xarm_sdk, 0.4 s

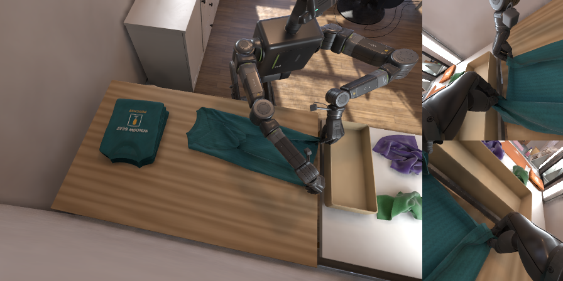R 680 -52 27, -5 -10 -99, 38 92 -11, 0, tips 14 41 125, 21 54 126, 1 50 127, -12 46 122, -28 49 109. L 513 63 109, 6 -1 -100, -99 8 -6, 0, tips 15 -44 124, 23 -53 127, 2 -47 125, -13 -47 121, -27 -49 109. Base. Camera 805 -544 1070, -39 8 -92, 22 97 -1
right.set_servo_cartesian([679.6, -51.8, 27.1, -173.9, -0.3, 157.3])
right.set_gripper_position(0)
right.move_thumb(14.1, 40.7, 124.5)
right.move_index(20.9, 53.9, 126.5)
right.move_middle(1.4, 49.6, 126.8)
right.move_ring(-12.2, 46.4, 121.7)
right.move_little(-28.0, 48.6, 108.9)
left.set_servo_cartesian([512.5, 63.3, 108.6, -176.6, -0.2, -94.8])
left.set_gripper_position(0)
left.move_thumb(15.2, -43.9, 124.1)
left.move_index(22.5, -53.4, 126.6)
left.move_middle(2.4, -46.7, 124.7)
left.move_ring(-12.8, -47.1, 121.5)
left.move_little(-27.2, -49.0, 109.5)
base.move(0.0, 0.0, 0.0)

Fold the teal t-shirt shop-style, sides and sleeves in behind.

right.set_servo_cartesian([679.4, -51.5, 27.1, -173.9, -0.3, 157.2])
right.set_gripper_position(2)
right.move_thumb(20.2, 77.7, 104.5)
right.move_index(19.3, 30.7, 115.5)
right.move_middle(5.5, 36.6, 119.6)
right.move_ring(-12.2, 46.5, 121.8)
right.move_little(-27.9, 48.5, 108.9)
left.set_servo_cartesian([522.4, 59.6, 104.1, -176.6, -0.2, -94.3])
left.move_thumb(20.0, -78.5, 103.6)
left.move_index(18.3, -28.4, 115.0)
left.move_middle(4.5, -39.1, 120.3)
left.move_ring(-12.8, -47.1, 121.4)
left.move_little(-27.2, -48.9, 109.5)
base.move(-0.2, 0.0, 0.0)
